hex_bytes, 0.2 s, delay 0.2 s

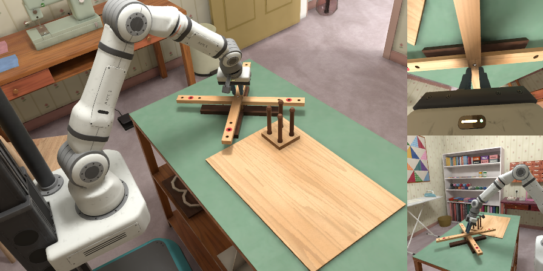R 19 777 1120, 9 93 37, -97 0 23, 17. Base. Camera 873, -9 65 75, 99 14 0

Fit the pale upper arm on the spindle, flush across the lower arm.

83C7FF894800800800D96800800800
